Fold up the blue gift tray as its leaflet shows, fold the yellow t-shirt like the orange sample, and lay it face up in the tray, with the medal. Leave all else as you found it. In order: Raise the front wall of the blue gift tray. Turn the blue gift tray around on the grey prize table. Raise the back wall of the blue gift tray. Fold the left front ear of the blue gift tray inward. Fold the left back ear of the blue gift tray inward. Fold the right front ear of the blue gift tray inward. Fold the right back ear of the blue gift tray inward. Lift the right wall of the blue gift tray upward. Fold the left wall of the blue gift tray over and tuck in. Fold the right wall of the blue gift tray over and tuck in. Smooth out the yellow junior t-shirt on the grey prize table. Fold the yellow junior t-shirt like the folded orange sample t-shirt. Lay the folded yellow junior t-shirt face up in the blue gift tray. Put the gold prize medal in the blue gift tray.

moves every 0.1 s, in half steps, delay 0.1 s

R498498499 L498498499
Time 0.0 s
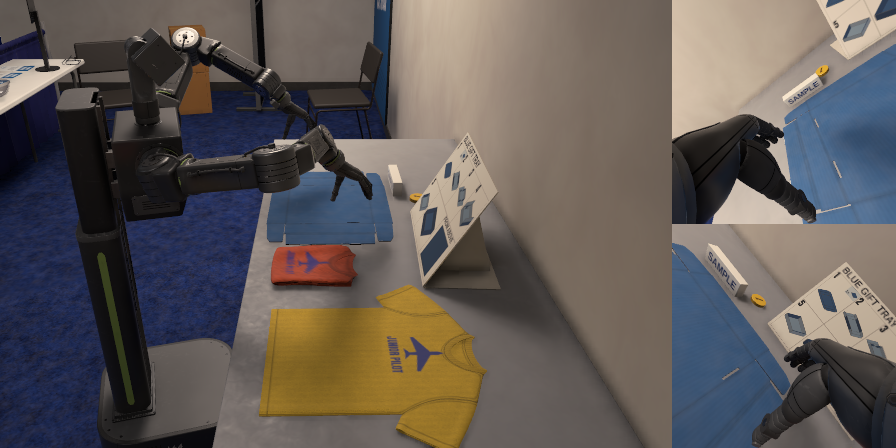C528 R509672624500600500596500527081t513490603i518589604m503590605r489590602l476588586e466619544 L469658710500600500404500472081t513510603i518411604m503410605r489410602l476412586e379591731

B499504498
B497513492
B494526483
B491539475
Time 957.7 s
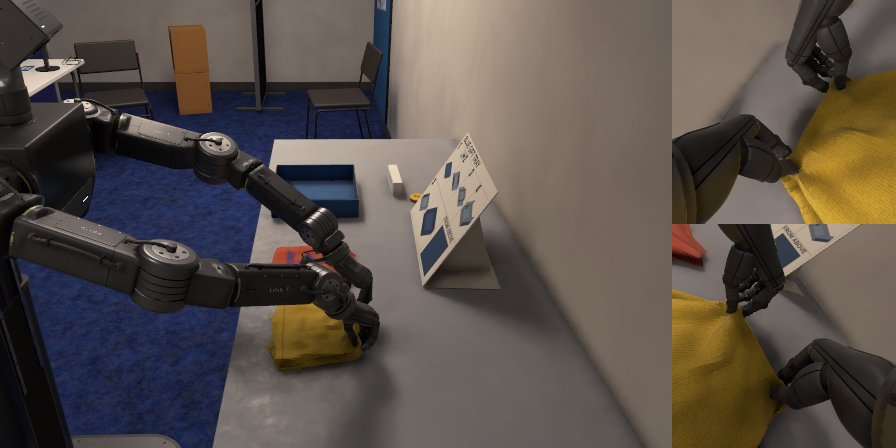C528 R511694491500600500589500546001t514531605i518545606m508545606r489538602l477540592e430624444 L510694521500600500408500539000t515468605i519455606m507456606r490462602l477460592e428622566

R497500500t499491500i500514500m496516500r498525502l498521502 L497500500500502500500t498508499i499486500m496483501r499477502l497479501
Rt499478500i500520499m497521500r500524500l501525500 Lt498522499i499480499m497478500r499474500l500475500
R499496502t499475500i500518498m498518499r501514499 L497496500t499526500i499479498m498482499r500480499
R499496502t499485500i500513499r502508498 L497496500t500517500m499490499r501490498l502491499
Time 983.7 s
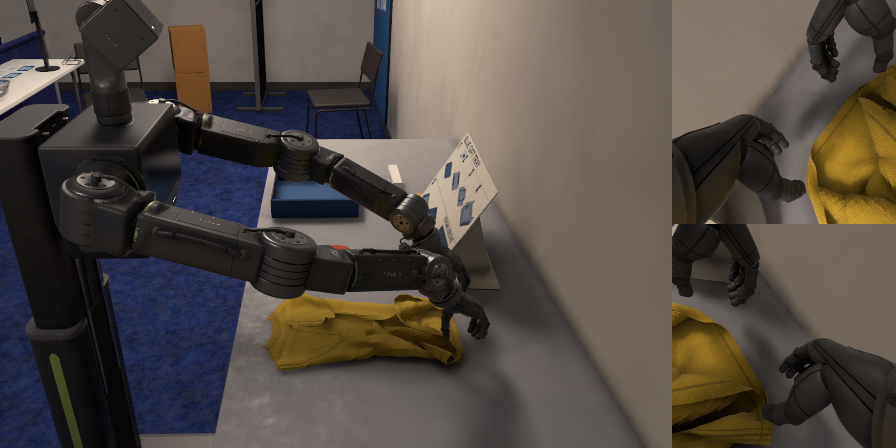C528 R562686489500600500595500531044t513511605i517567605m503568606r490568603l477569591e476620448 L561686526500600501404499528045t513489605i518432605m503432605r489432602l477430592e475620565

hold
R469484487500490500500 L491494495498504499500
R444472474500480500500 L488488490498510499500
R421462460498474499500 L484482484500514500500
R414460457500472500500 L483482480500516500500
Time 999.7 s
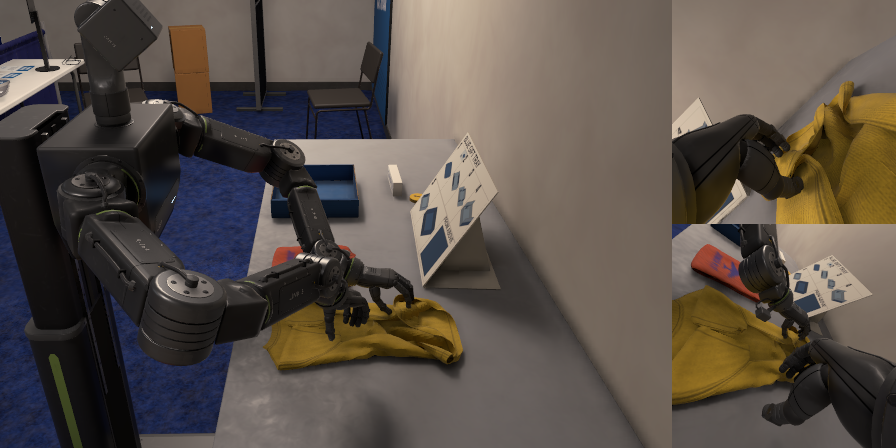C528 R501674477500600501555499583044t513511605i517567605m503568606r490568603l477569591e450608397 L534693520550587494414550511033t512484604i518439605m503438605r489438602l477437592e465634588

L502498501t500496500i500505500m500505500r500505500l500505500
L502498501t500496500i500505500m500505500r500505500l500505500
L502500501t500496500i500505500m500505500r500505500l500505500
L502500501t500495500i500505500m500505500r500505500l500505500
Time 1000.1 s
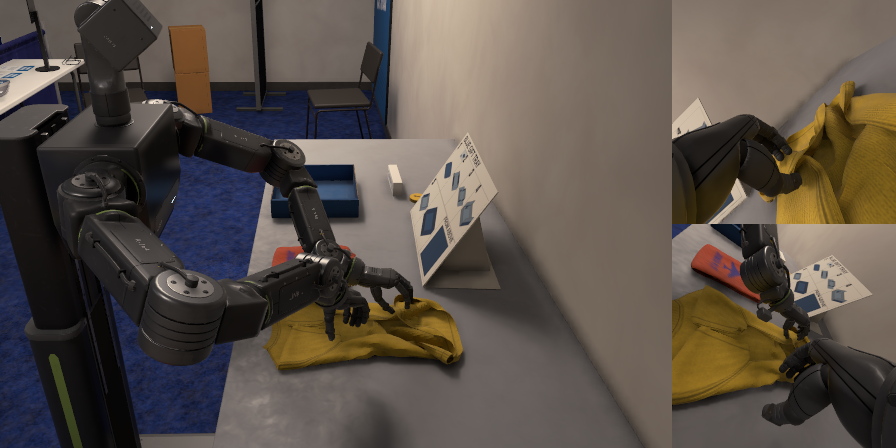C528 R501674477500600501555499583044t513511605i517567605m503568606r490568603l477569591e450608397 L535693520550587494414550510023t513480605i518444605m503444605r489444602l477442592e465633588

L502498501t500495500i500505500m500505500r500505500l500505500
L502498501t500495500i500505500m500505500r500506500l500505500
Lt500495500i500505500m500505500r500506500l500505500
Lt500495500i500505500m500505500r500506500l500505500
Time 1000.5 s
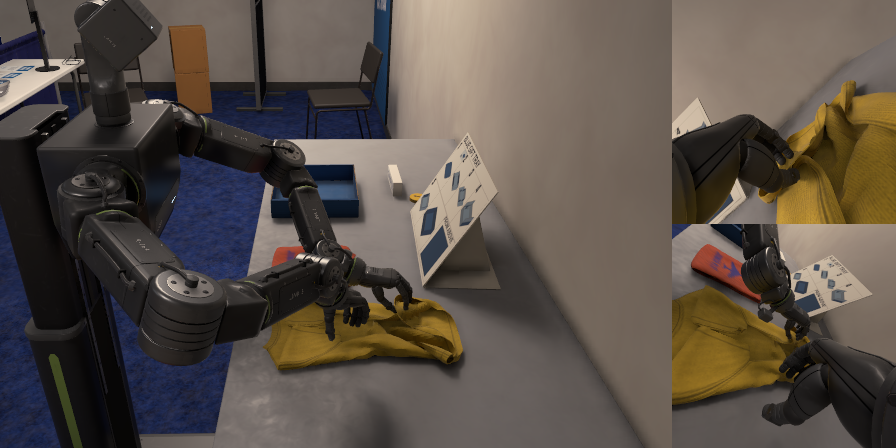C528 R501674477500600501555499583044t513511605i517567605m503568606r490568603l477569591e450608397 L536693520550587494414550510010t513474605i518451605m503451605r489451602l477449592e465634588

Lt500495500i500506500m500505500r500506500l500505500
Lt500495500i500506500m500505500r500506500l500505500
Lt500495500i500507499m500505500r500506500l500505500
Lt500494499i500506498m500506499l500505500
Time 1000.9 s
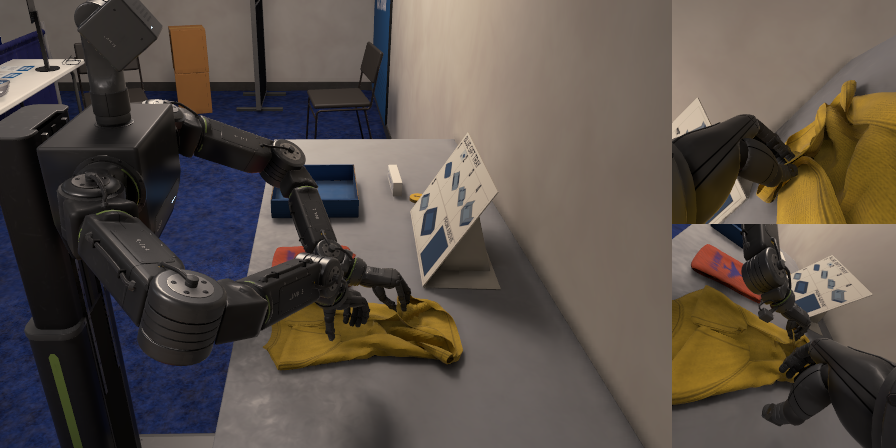C528 R501674477500600501555499583044t513511605i517567605m503568606r490568603l477569591e450608397 L536693520550587494414550510001t513470605i518456606m503456606r489457603l476455592e465634588

Lt500492499
Lt501488496i499506498
Lt503473488i498513494m501507496
Lt505460478i497521489m502511494
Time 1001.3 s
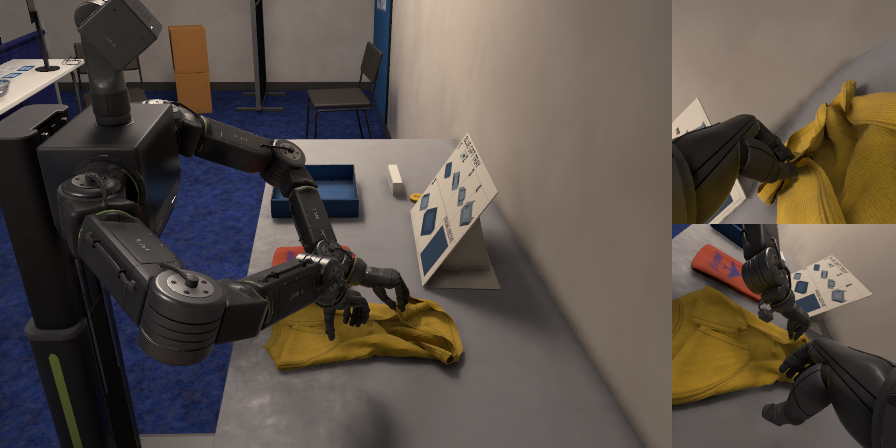C528 R501674477500600501555499583044t513511605i517567605m503568606r490568603l477569591e450608397 L536693520550587494414550510000t512470606i518459605m503459606r489461603l476460592e465634588

Lt506457474i497523487m502512493
Lt507458474i497523487m502510494
hold
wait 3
L506486499
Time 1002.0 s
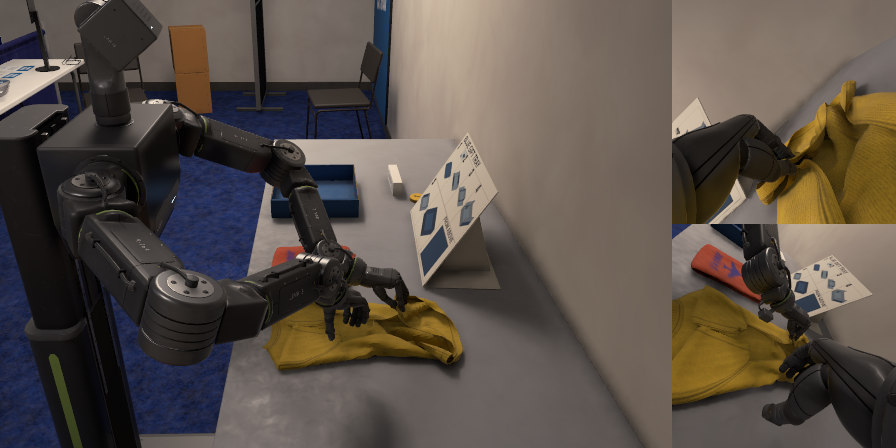C528 R501674477500600501555499583044t513511605i517567605m503568606r490568603l477569591e450608397 L536693520550587494414550510000t512467605i518458605m503461605r489462603l476460592e465634588

L513474500500500503500
L517466501
L519464503501498506500
L519464503
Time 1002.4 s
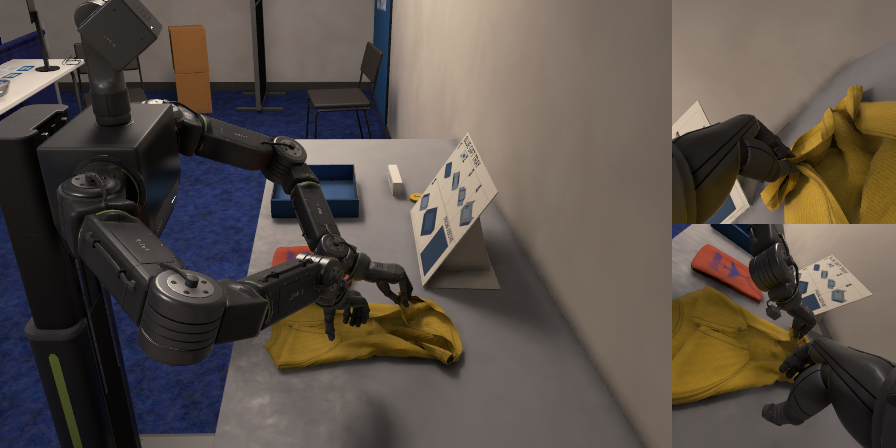C528 R501674477500600501555499583044t513511605i517567605m503568606r490568603l477569591e450608397 L538689520548587494413549510000t512467605i518458605m503461605r489462603l476460592e466631588

L519464503
L512474502e510478498
Le507484498
hold
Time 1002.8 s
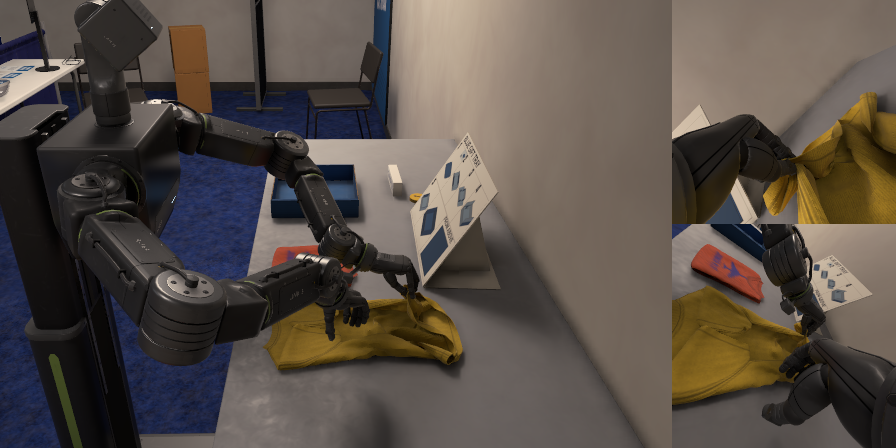C528 R501674477500600501555499583044t513511605i517567605m503568606r490568603l477569591e450608397 L541684520547588494413547510000t512467605i518458605m503462605r489462603l476460592e467628588

L499498502
hold
hold
hold
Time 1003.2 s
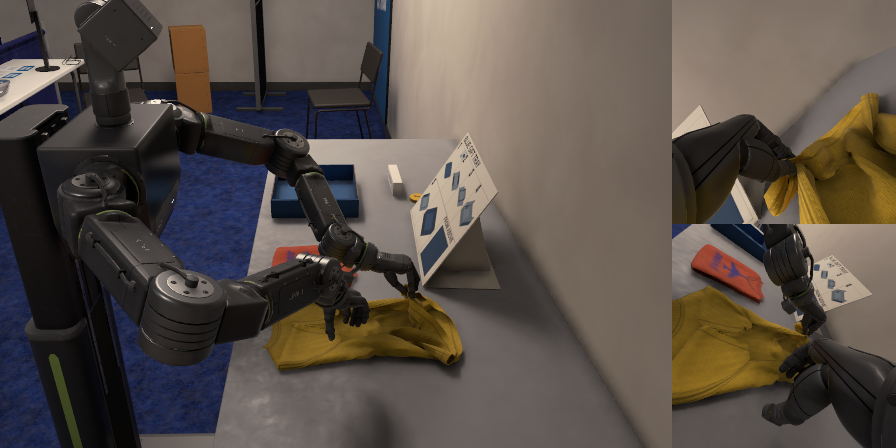C528 R501674477500600501555499583044t513511605i517567605m503568606r490568603l477569591e450608397 L541684520547588494413547510000t512467605i518458605m503462605r489462603l476460592e468627588

hold
hold
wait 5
L510496500502500504500
L523494501502500507500
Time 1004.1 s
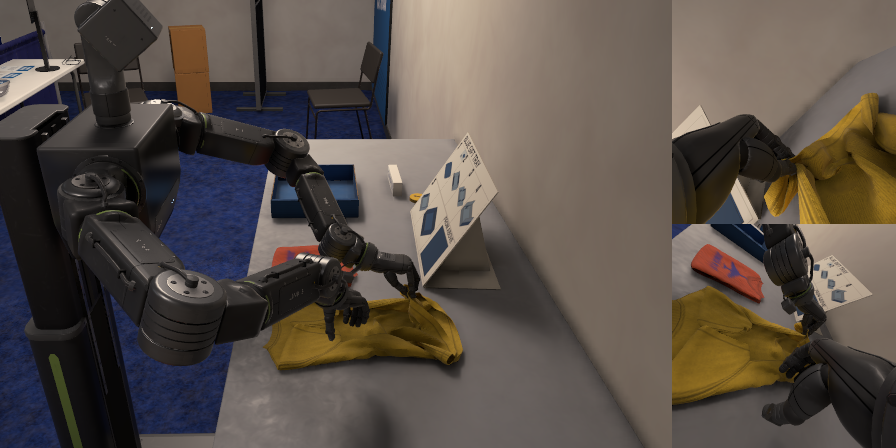C528 R501674477500600501555499583044t513511605i517567605m503568606r490568603l477569591e450608397 L541684520547588494412547510000t512467605i518458605m503462605r489462603l476460592e468627588

L531490500501500508500
L534490500501500508500
L534490500501500508500
L533488498501500508500
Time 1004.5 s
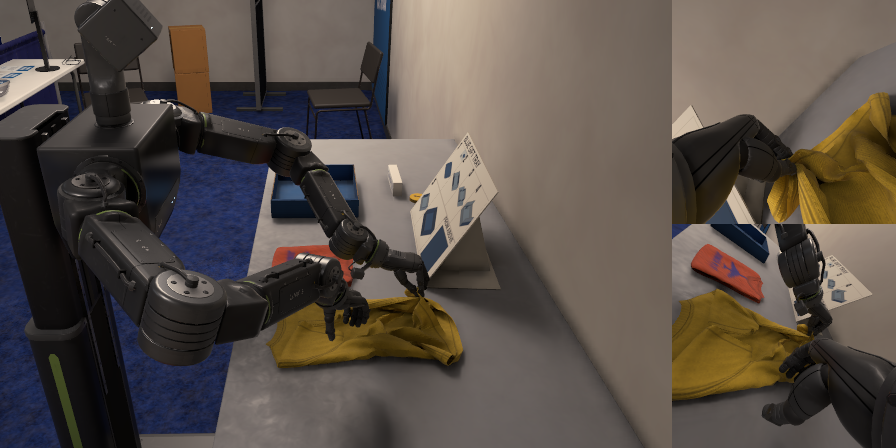C528 R501674477500600501555499583044t513511605i517567605m503568606r490568603l477569591e450608397 L547683520542591495410542510000t512467605i518458605m503462605r489462603l476460592e470624584

L531488500501500508500
L533488501501500508500
L531496500501502508500
L531500500
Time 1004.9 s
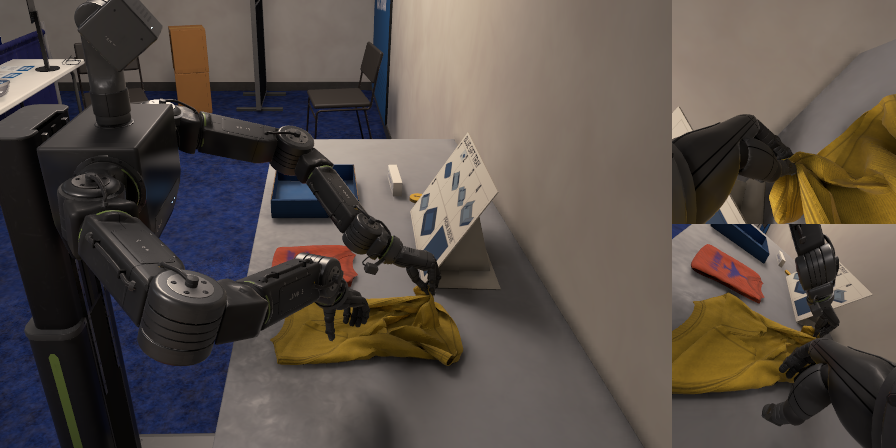C528 R501674477500600501555499583044t513511605i517567605m503568606r490568603l477569591e450608397 L552682520537593496408538511000t512467605i518458605m503462605r489462603l476460592e471623582

L531506500501500506500
L531508500501500506500
L531510500501500506500e509498458
L531510500501500506500e509498455
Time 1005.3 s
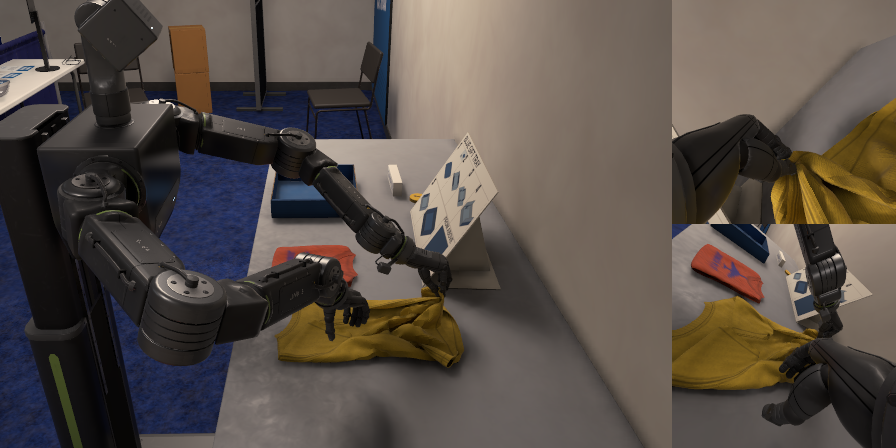C528 R501674477500600501555499583044t513511605i517567605m503568606r490568603l477569591e450608397 L559684520533594496406533511000t512467605i518458605m503462605r489462603l476460592e473622575

L530512499502500504500e507502451
L527510499502498504500
L518506500500498503500
hold
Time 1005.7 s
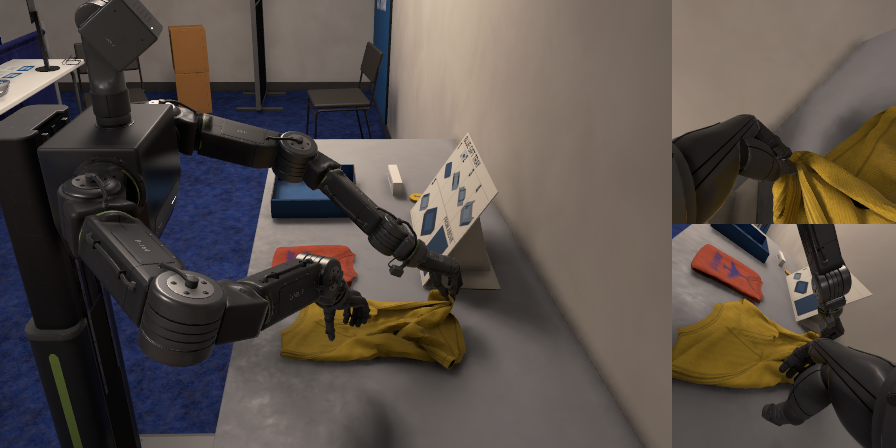C528 R501674477500600501555499583044t513511605i517567605m503568606r490568603l477569591e450608397 L564686519531595497405531511000t512467605i518458605m503462605r489462603l476460592e474622569

hold
hold
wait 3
L496498505
hold
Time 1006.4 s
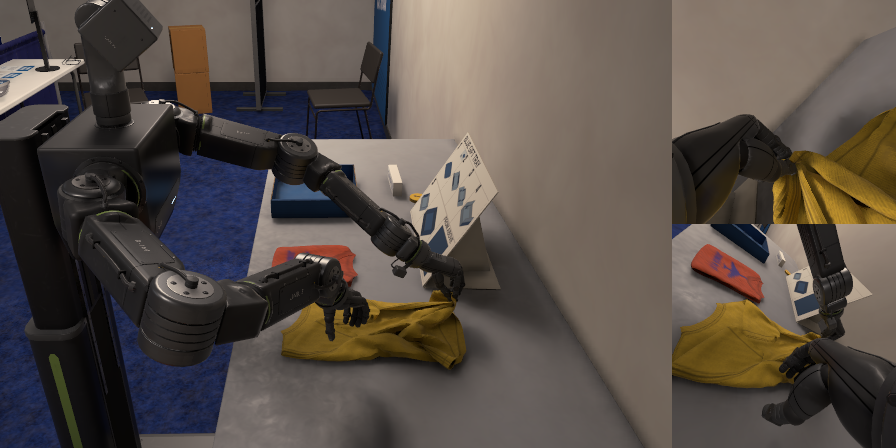C528 R501674477500600501555499583044t513511605i517567605m503568606r490568603l477569591e450608397 L565686519530595497405530511000t512467605i518458605m503462605r489462603l476460592e474622567

hold
L496498502
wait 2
L494502501t505465479i497520489m501506495r500498500l500498500
L492504501500502503500t502485493i499500499m500492500r500491501l498490502
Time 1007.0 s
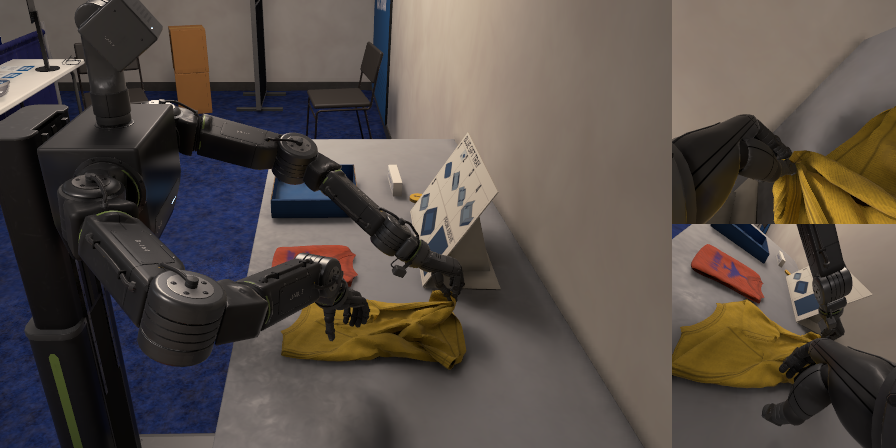C528 R501674477500600501555499583044t513511605i517567605m503568606r490568603l477569591e450608397 L564686520530595497405530511000t512467605i518458605m503462605r489461603l476460592e474622568

L492506501t501512499i500482500m500479501r500475501l499477501
L492504501t500525501i499478500m500478501r500477500l500476500
L492504501t500530501i499478499m500482500
L490504502t500516500i499488499m500488499r501492499l501492499
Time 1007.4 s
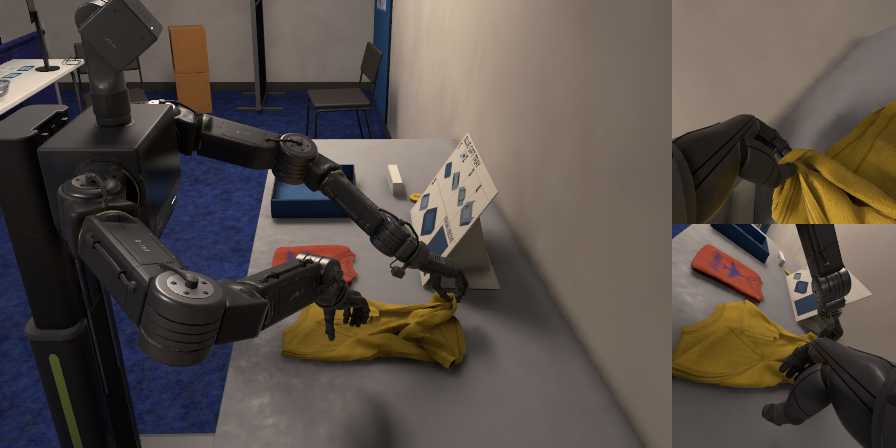C528 R501674477500600501555499583044t513511605i517567605m503568606r490568603l477569591e450608397 L564687519529596497405529512018t513474604i518444606m503444606r489441604l475440593e474623568

L490504502t500505499i500496499r500494499l501495499
L490504502m500497500l501497499
L492504501t500499500
L492504501
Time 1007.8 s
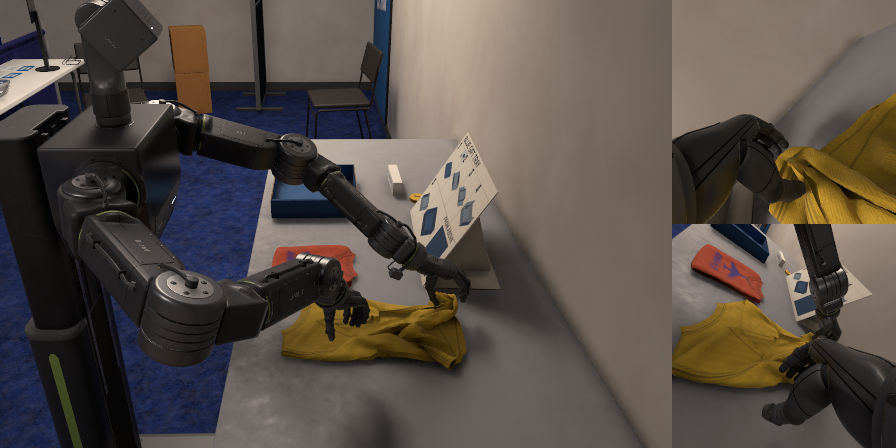C528 R501674477500600501555499583044t513511605i517567605m503568606r490568603l477569591e450608397 L562688520529596497405529512045t513489604i517432605m503432605r489432602l476431592e473623569

L492504501
L493504502
L493502502
hold
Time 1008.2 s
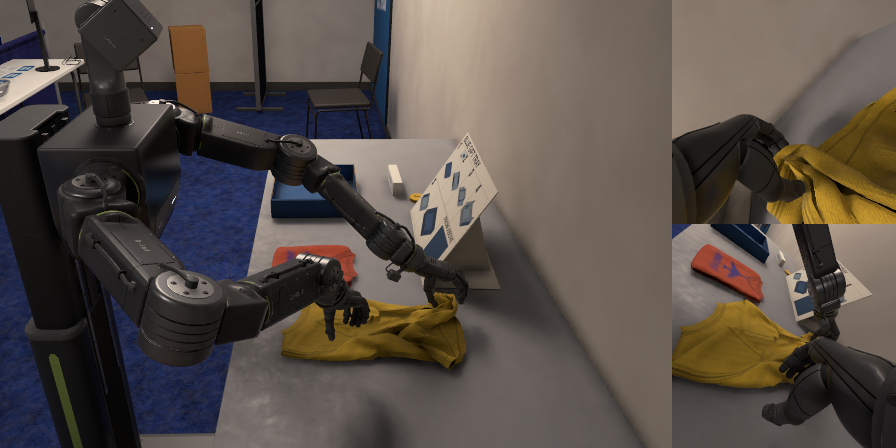C528 R501674477500600501555499583044t513511605i517567605m503568606r490568603l477569591e450608397 L561689519529596497405529512044t513489604i518432605m503432605r489431602l477430592e473624569

hold
hold
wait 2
R489500504497512500500 L485472508501496506500
R481502505497526500500 L473450514501494511500
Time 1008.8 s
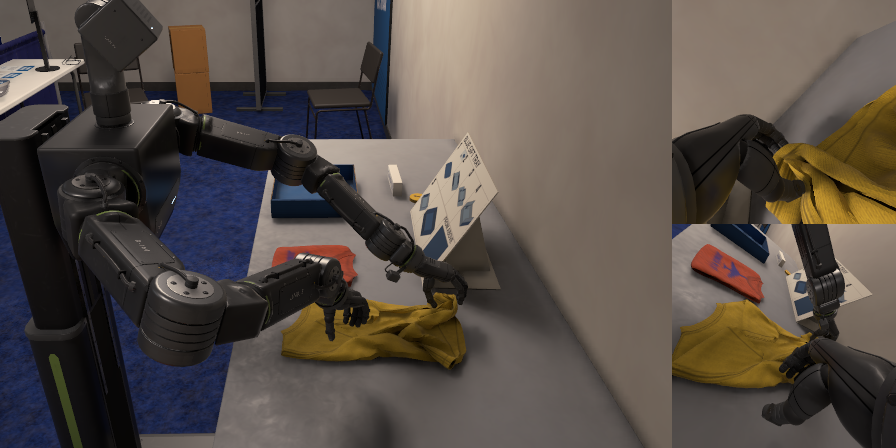C528 R501674477500600501555499583044t513511605i517567605m503568606r490568603l477569591e450608397 L561689519529596497405529512044t513489604i518432605m503432605r489431602l477430592e473624569

R475504505497536500500 L458438520500494516500e506446549
R474504507498538499500 L447444521500496516500
R475506508500538500500 L437464520501498514500
R476506506500538500500 L425482518501500511500
